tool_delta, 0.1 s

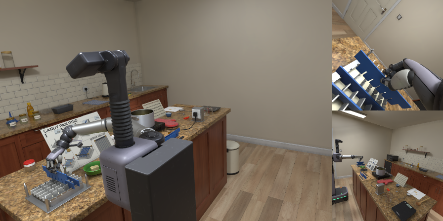R -583 530 1001, -8 99 -12, -55 -14 -82, 0, tips 13 35 103, 21 44 105, 4 44 105, -9 36 47. Base. Camera 657, -2 26 97, 100 8 0

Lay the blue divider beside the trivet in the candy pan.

R501500502500501497501t503527484i495487494m501486491r500500500 B500500500
